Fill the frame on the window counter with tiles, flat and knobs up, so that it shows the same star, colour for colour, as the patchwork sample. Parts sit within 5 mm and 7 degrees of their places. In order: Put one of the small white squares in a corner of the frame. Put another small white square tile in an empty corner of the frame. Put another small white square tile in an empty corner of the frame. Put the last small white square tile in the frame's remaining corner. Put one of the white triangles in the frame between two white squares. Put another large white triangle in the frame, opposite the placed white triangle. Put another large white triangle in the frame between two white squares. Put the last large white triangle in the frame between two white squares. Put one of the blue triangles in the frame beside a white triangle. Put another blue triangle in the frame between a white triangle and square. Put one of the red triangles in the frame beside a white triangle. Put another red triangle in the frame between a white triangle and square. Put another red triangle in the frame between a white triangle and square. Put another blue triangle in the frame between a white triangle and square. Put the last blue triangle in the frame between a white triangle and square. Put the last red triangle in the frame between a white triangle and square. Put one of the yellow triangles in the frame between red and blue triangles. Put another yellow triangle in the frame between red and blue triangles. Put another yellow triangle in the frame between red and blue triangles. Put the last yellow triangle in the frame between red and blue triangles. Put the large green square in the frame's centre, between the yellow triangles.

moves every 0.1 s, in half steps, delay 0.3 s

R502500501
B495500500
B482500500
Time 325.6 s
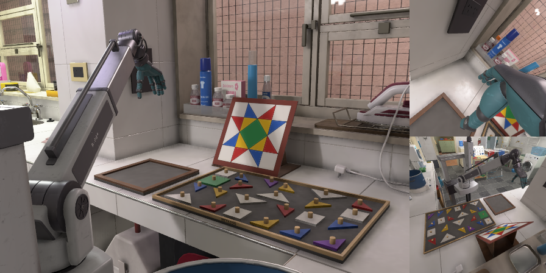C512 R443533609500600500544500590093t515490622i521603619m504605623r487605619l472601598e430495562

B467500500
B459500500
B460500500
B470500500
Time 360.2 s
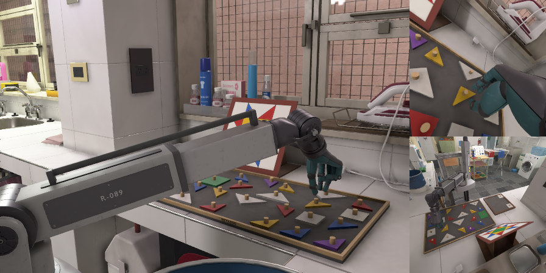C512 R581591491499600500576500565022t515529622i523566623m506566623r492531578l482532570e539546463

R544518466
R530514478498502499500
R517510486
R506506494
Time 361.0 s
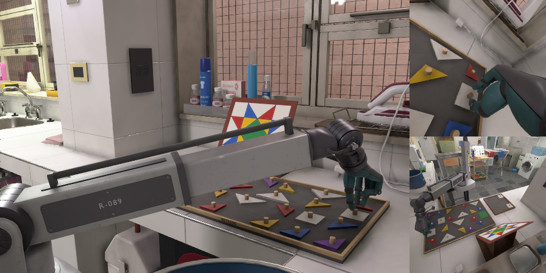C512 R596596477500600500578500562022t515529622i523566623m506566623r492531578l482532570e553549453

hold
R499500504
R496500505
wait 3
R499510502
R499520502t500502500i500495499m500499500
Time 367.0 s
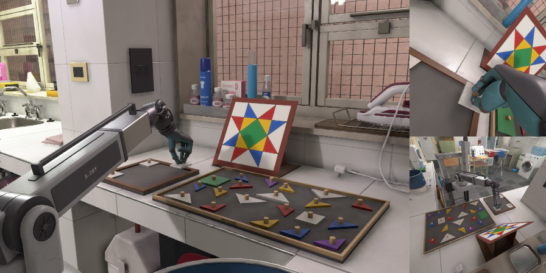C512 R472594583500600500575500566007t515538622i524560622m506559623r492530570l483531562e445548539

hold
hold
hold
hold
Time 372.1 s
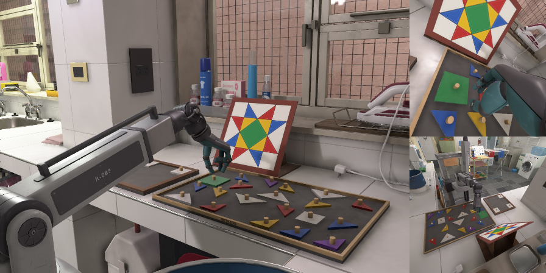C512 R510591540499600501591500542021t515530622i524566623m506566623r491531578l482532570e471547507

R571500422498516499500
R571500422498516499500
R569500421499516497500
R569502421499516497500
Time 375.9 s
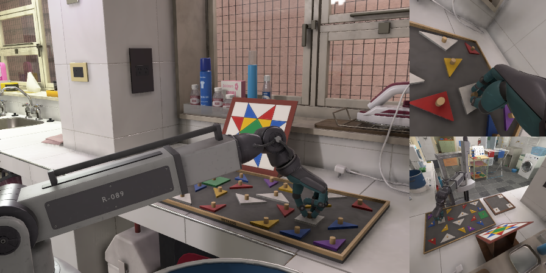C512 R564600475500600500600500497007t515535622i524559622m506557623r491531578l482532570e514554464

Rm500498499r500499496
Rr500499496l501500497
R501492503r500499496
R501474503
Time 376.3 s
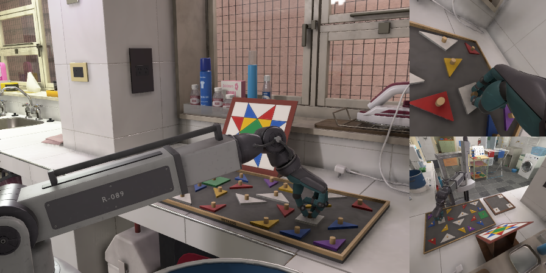C512 R564600475500600500600500497005t514538622i524558622m506558622r492530575l482531566e514554464

R497462501
R494460505
R483466514
R468478521
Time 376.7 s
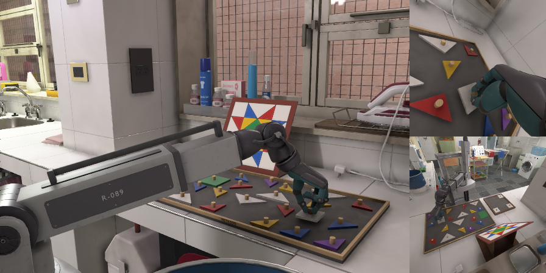C512 R564595475500600500600500497005t514538622i524558622m506558622r492530572l483531564e514550464

R452488533
R436496545
R423500551
R415500557500502500500
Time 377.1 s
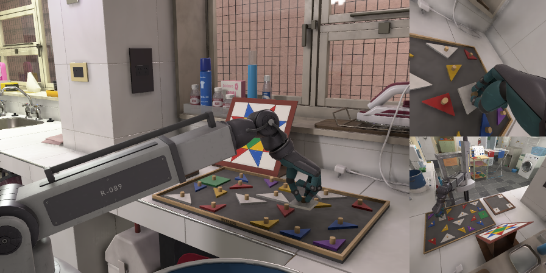C512 R557590480500600500600500497005t514538622i524558622m506558622r492530572l483531564e507545468

R412500558i500496499r500500498
R412500558499502502500r500500497l501500500
R411500558l501500499
R411500558
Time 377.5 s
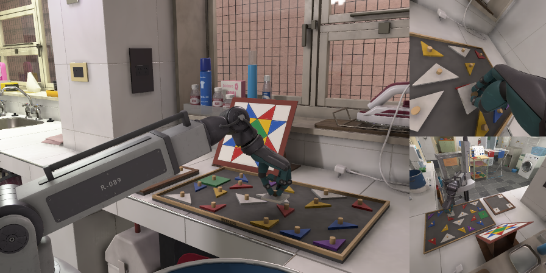C512 R539590492501600500600499496005t514538622i524558622m506558622r492530572l483531564e490546477

R412500558
R411502558499502502500
R411502558
R410500560
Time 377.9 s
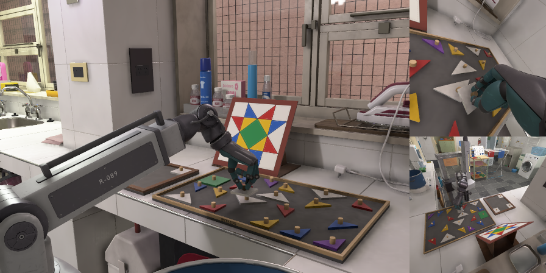C512 R519589504501600500600499495005t514538622i524558622m506558622r492530570l483531562e473546487

R411500558501502503500
R411502558
R411502558
R411500558
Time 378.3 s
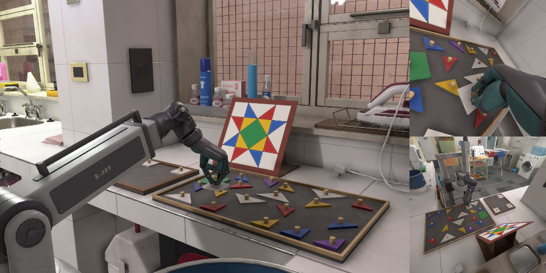C512 R498589517501600500600499494005t514538622i524558622m506558622r492530570l483531562e456546496

R411500558499502502500
R411500556
R411500556
R409500557501500503500
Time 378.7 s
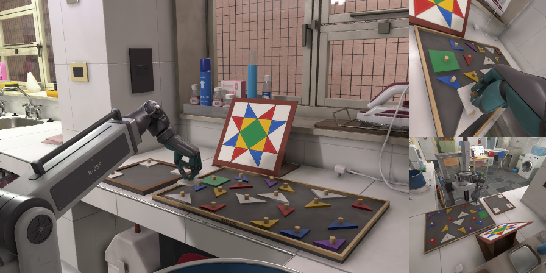C512 R478590529501600500600499493005t514538622i524558622m506558622r492530570l483531562e439547507

R414504555
R421508551
R432512542499502502500
R447514534
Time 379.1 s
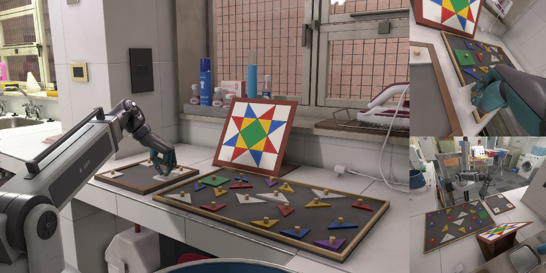C512 R458590541501600500600499492005t514538622i524558622m506558622r492530570l483531562e423546517

R463514526
R476510518
R486506510
hold
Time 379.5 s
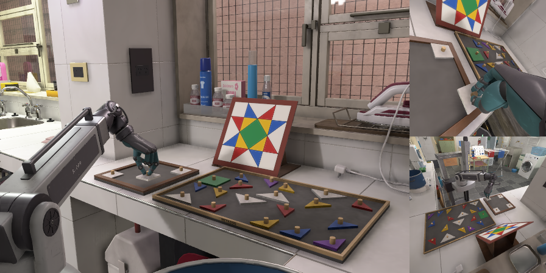C512 R445593549501600500600499491005t514538622i524558622m506558622r492530570l483531562e413548524

R502502501
hold
hold
hold
hold
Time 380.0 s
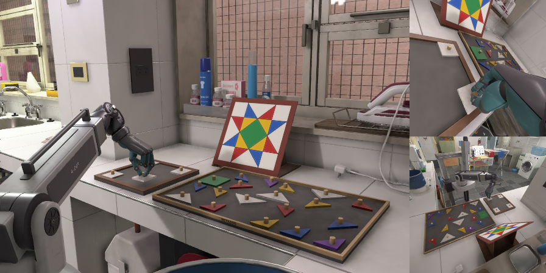C512 R443593550501600500600499491005t514538622i524558622m506558622r492530570l483531562e412549525

R504500499
hold
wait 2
R504510499499504502500
R505518497499508502500
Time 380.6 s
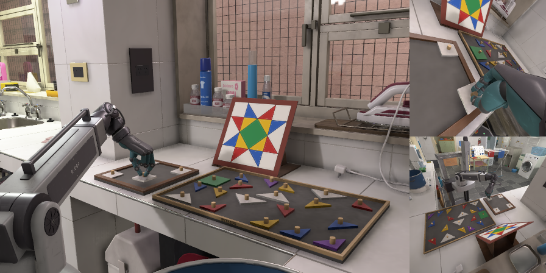C512 R443593550500600500600500491005t514538622i524558622m506558622r492530570l483531562e412549525

R503518497500506500500
R503514499
R502514501
R502514501
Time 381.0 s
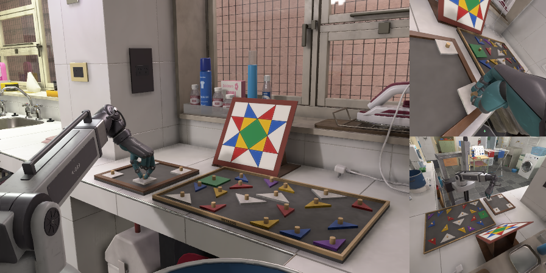C512 R444596549500600500599500487005t514538622i524558622m506558622r492530570l483531562e413551525

R503510499
R503506497
hold
R503502499t502504499i499497499m500499500r500500499l500500501
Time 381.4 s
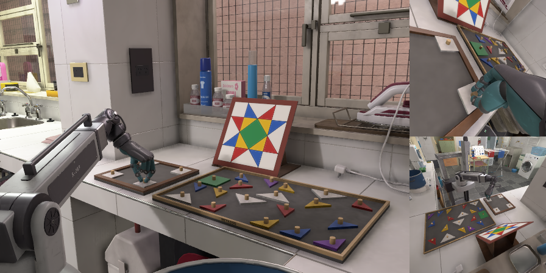C512 R444599549500600500599500487005t514538622i524558622m506558622r492530570l483531562e412554525

Rt500501500i500499500m500499500r500500499
Rt499500500i500501500m500501500r499500500l501500500
Rt500499500r499500500l501500500
Ri500501500m500502500r501500500
Rt500499499i500501500m500502500r501500500
Rt500497500i500503501m500504500
Rt500494500i500506501m500506500r499500502l500500502
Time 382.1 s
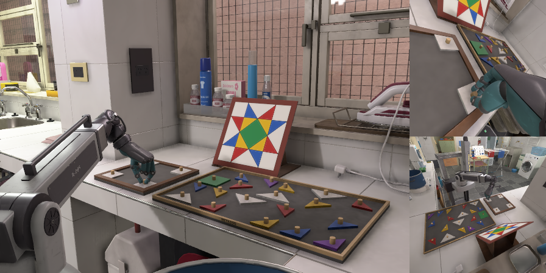C512 R444600548500600500599500487008t514536622i525560622m506559622r492530570l483531562e413554525

Ri499505500r499501503l499501505
Rl499501506
Rt501499500i499500500r500501503l500501506
Rr500501503
Rr500501503
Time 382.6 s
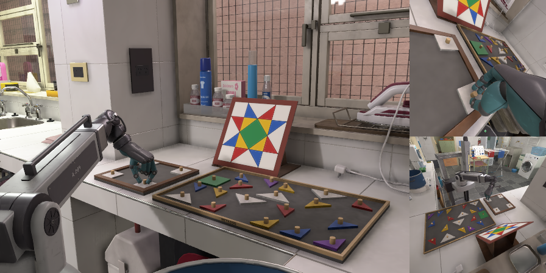C512 R444600548500600500599500487019t514531622i524565623m506565622r492530573l482531565e413554525

Rl500501502
hold
hold
R502486501t500499500i500501500m500501501
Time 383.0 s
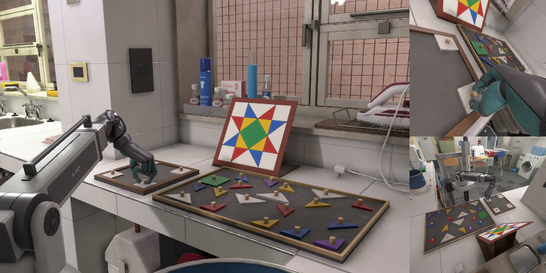C512 R444600548500600500599500487020t515530622i523565623m506565622r492532578l482532570e413554525

R503472499
R506466500m500501500
R513468498500498500500
R529476494500490500500
R547488490500484500500
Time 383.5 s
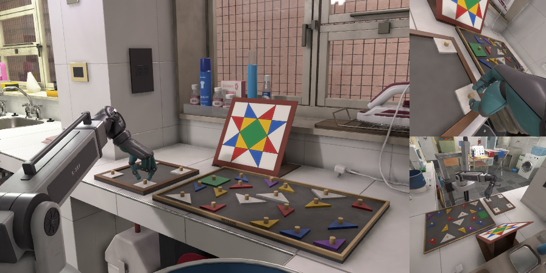C512 R444595548500600500599500487022t515529622i523566623m506566623r492532578l482532571e413550525

R568496484500480500500
R584498478500474500500
R594500473500470500500
R600500468501468498500
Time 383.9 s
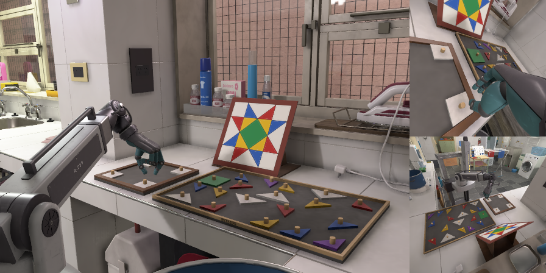C512 R454591546500600500600500498022t515529622i523566623m506566623r492532578l482532571e421547520

R601500467501466498500
R600500462501466498500
R599500460503466499500
R598500455503466499500
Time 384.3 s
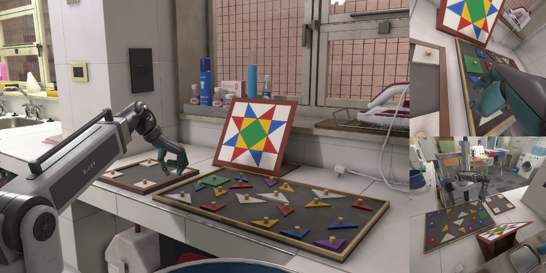C512 R475591539499600499597501523022t515529622i523566623m506566623r492532578l482532571e439547508

R597500453501466498500
R595502450500464500500
R592502447500464500500
R589502444501466498500
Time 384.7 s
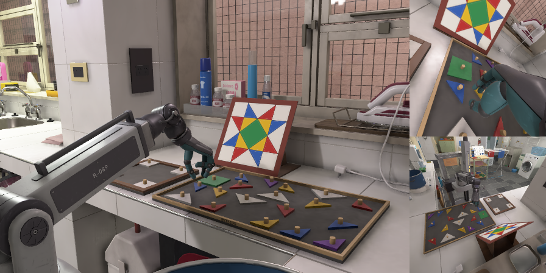C512 R496591529500600500588500548022t515529622i523566623m506566623r492532578l482532571e459547495

R580506445501468498500
R570510451501472498500
R557516459501476498500
R544520466498482499500
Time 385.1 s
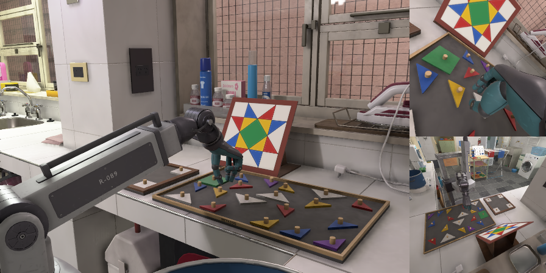C512 R516592517499600500572500570022t515529622i523566623m506566623r492532578l482532571e480548481

R531516476498488499500
R519510487500492500500
R508506494500496500500
hold
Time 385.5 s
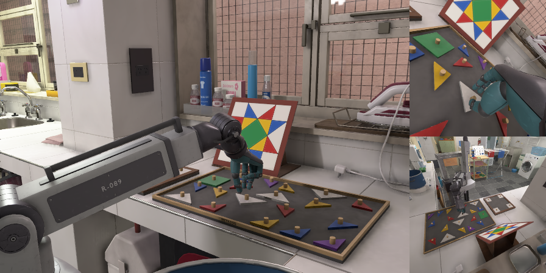C512 R526595509500600500561500579022t515529622i523566623m506566623r492532578l482532571e491550474

hold
hold
hold
hold
R499502504
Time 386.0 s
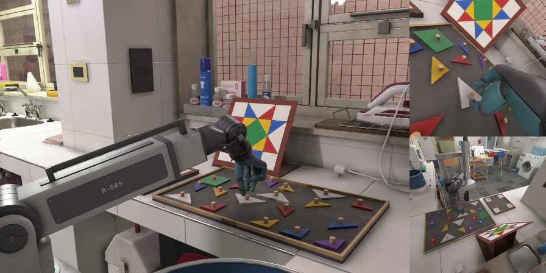C512 R527596508500600500559500581022t515529622i523566623m506566623r492532578l482532571e492551473

hold
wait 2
R501510503
R501518503t500503500i500497500m500499500
R501520503t500506500i500494499m500496500
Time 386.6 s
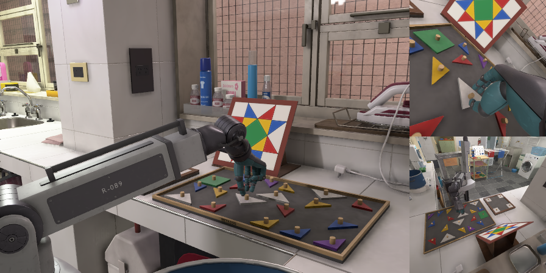C512 R526596509500600500559500581022t515529622i523566623m506566623r492532578l482532571e492551473

R501516503i500494499m500496500
Rt500505500i500496499m500496500
Rt500504500m500496500
Rt500504500m500496500
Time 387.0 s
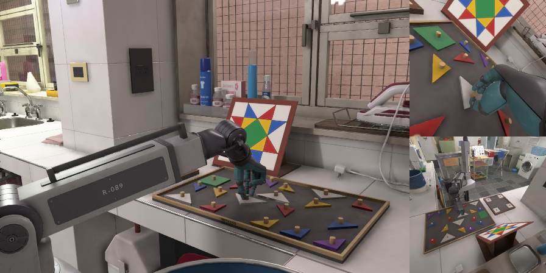C512 R527600509500600500559500581013t515534622i523561622m506563623r492532578l482532571e492554473

R502502501t500500499m500495500
Rm500495500
Rt500504499i500504501m500500499
R499500502t500508498i500503500m500500499r500499497l501500498
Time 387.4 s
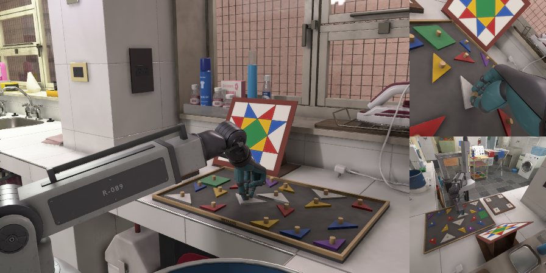C512 R527600509500600500559500581008t515536622i524559622m506559623r492532578l482532571e492554473

Ri500502500r500499496l501499496
Rt500503499m500498499r500499496
Ri500498500r500499496l501499496
R502498501r500499496
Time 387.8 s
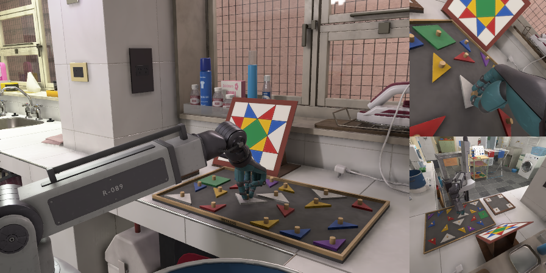C512 R527600509500600500559500581006t515540621i524563622m506559623r492531576l482532568e492554473

R502484501r500499496
R499468502
R496460505
R493460510
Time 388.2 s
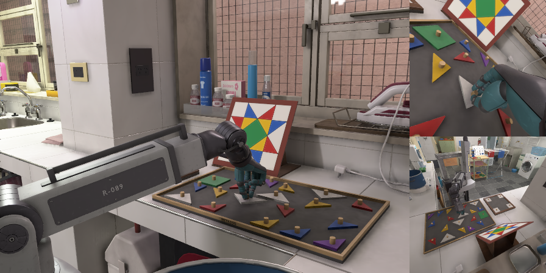C512 R527599509500600500559500581006t515539621i524562623m507559622r492530572l482531564e492553473

R485470522
R473484538
R460494554
R451498564500502500500
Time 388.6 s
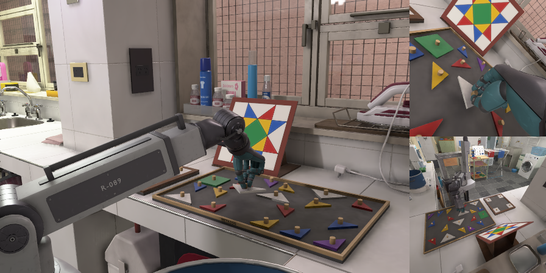C512 R525591511500600500559500581006t515539621i524562623m507559622r492530571l482531564e491546475

R441500574
R438500579
R437500581m500498499l501500500
R437500581502502501500r500500498l501500499
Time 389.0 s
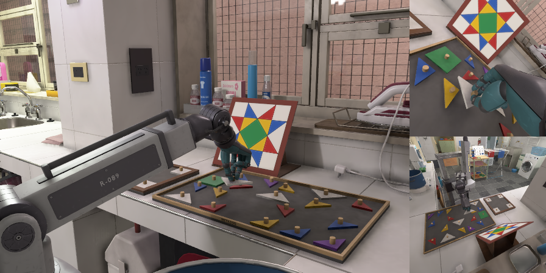C512 R514590525500600500560500580006t515539621i524562623m507559622r492530571l482531564e481546486

R438500579
R438500579
R439500580
R439500580499502502500r499500498
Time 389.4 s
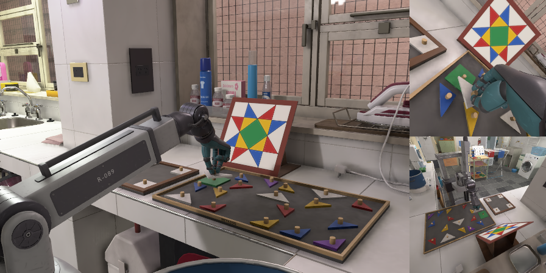C512 R499590543500600500561500579006t515539621i524562623m507558622r492530570l483531563e470546501

R438500579
R437500581502502501500
R437502581r500500499
R438502579
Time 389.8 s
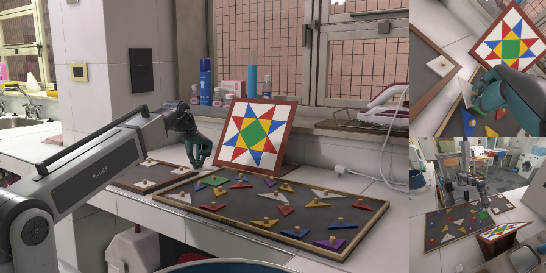C512 R485590561500600499562501579006t515539621i524562623m507558622r492530569l482531562e459545517

R438500579
R440500578500502500500
R444504572
R448508565
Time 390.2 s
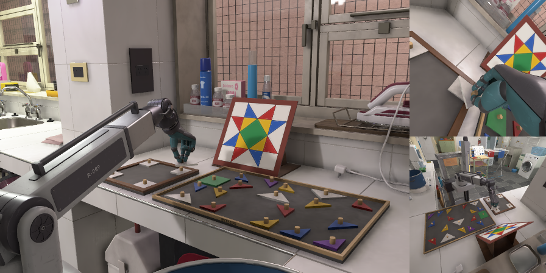C512 R471590578500600500562500578006t515539621i524562623m507558622r492530569l482531562e447545533

R458512554
R470514541502500501500
R479512527
R488508517
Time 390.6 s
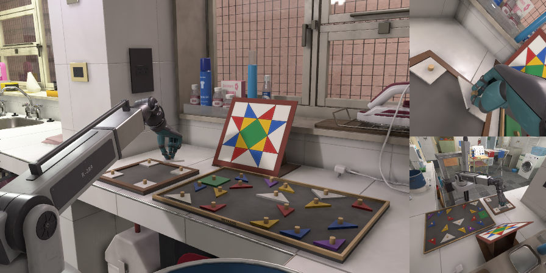C512 R459591593501600499563500577006t515539621i524562623m507558622r492530569l482531562e437546547

R495504509l501501501
R499502502r499500500
hold
hold
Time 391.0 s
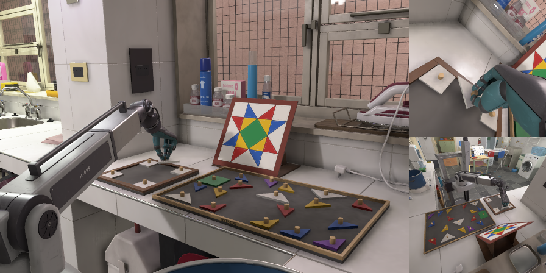C512 R456593598500600500563500577006t515539621i524562623m507558622r492530569l482531562e435548551

hold
hold
R504498499
R505498497
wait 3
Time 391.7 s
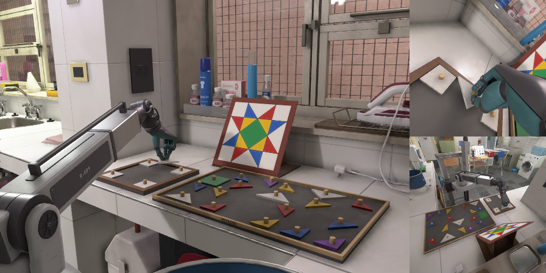C512 R456593597500600500563500577006t515539621i524562623m507558622r491530570l482531563e435548550

R502510501504506501500
R503520503508510502500
R503520503
R502516501500502500500
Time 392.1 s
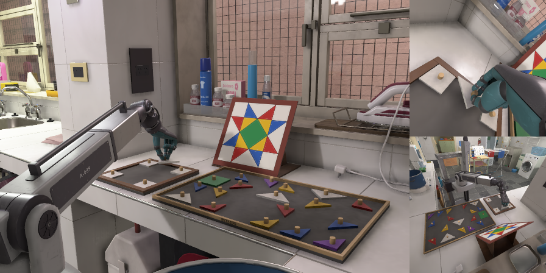C512 R456594597500600501565499576006t515539621i524562623m507558622r491530570l482531563e435549550

R503514499
R502514501
R502510501
R503506503
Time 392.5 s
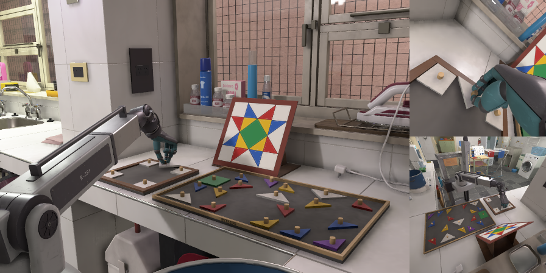C512 R456598598500600503567498574006t515539621i524562623m507558622r491530570l482531563e434552550

hold
R502502501t500501500m500499500
R502502501i500499500l501500500
Rt500500499i500501500m500501500r500500499l500500499
